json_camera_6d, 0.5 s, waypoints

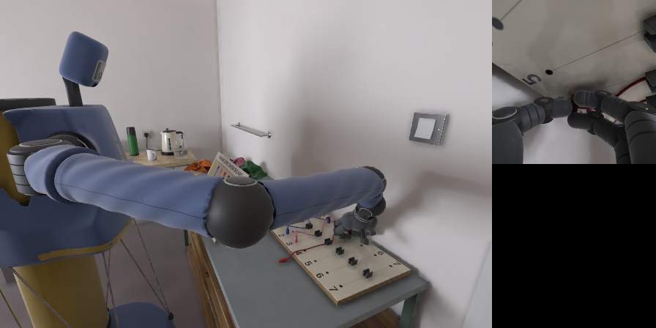R 407 273 904, 12 59 80, -98 -4 18, 0, tips 0 -14 158, 15 9 159, -15 2 155. Base. Camera 566, -1 -96 -29
{"arm": {"position": [0.407, 0.273, 0.904], "rotation": [-0.140, 0.809, -0.571, -0.983, -0.043, 0.179], "gripper": 0.000, "thumb": [0.000, -0.014, 0.158], "index": [0.015, 0.009, 0.159], "middle": [-0.015, 0.002, 0.155]}, "base": [0.000, 0.000, 0.000]}

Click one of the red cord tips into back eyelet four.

{"arm": {"position": [0.404, 0.279, 0.908], "rotation": [-0.104, 0.799, -0.593, -0.991, -0.030, 0.133], "gripper": 0.001, "thumb": [0.000, -0.012, 0.158], "index": [0.015, 0.008, 0.159], "middle": [-0.015, 0.006, 0.159]}, "base": [0.000, 0.001, 0.000]}
